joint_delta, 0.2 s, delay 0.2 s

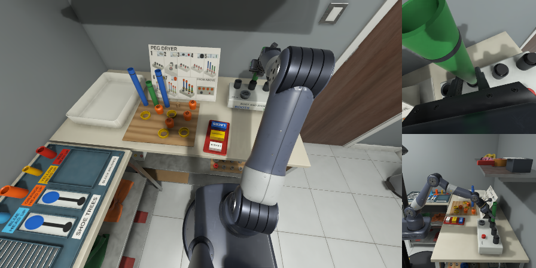R joints 14 44 62 0 29 0, 744 -168 187, 68 -17 -71, -24 -97 0, 31. Torso joints 480. Base. Head 0 56. Camera 13 153 643, 56 0 -83, 0 -100 0

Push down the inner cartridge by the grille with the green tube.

R499503509498488502469 B500500500
